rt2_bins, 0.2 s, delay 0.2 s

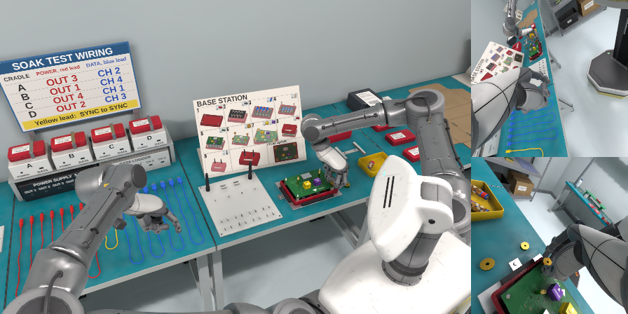R 524 -358 53, -1 0 -100, -97 -26 1, 15, tips 16 34 134, 26 64 135, 7 66 136, -11 44 70. L 512 321 231, 0 14 -99, -6 99 14, 0, tips 27 -85 102, 31 -119 131, 6 -44 70, -11 -41 63. Base. Camera -113 455 998, 65 -40 -65, -54 -84 -1

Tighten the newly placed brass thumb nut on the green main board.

0 128 128 128 128 128 76 255 128 128 128 128 128 128 128 128 128 128 128 127 128 128 128 128 128 128 255 128 128 128 128 128 128 128 128 128 128 128 128 128 128 128
